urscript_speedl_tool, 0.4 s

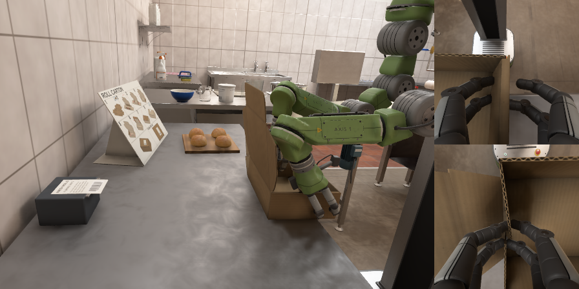R 225 381 900, -1 100 0, 11 0 -99, 0, tips 17 -1 142, 18 12 146, -18 4 142, -18 -9 145. L 307 397 648, 50 87 5, 10 0 -99, 32, tips 18 22 132, 18 -27 140, -18 -32 141, -18 8 129. Base. Camera 404, 2 33 95, 100 -5 0

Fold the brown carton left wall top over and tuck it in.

speedl(in_tool([0.000, 0.000, 0.000, 0.00, 0.00, 0.00]), a=5) # right
rq_move(255) # right
set_thumb([0.000, 0.000, 0.000]) # right
set_index([0.000, 0.000, 0.000]) # right
set_middle([0.000, 0.000, 0.000]) # right
set_ring([0.000, 0.000, 0.000]) # right
speedl(in_tool([0.000, 0.000, 0.000, 0.00, 0.00, 0.00]), a=5) # left
rq_move(245) # left
set_thumb([0.000, -0.017, -0.008]) # left
set_index([0.000, 0.032, -0.018]) # left
set_middle([0.000, 0.035, -0.018]) # left
set_ring([0.000, -0.020, -0.017]) # left
set_base([0.000, 0.000, 0.000])
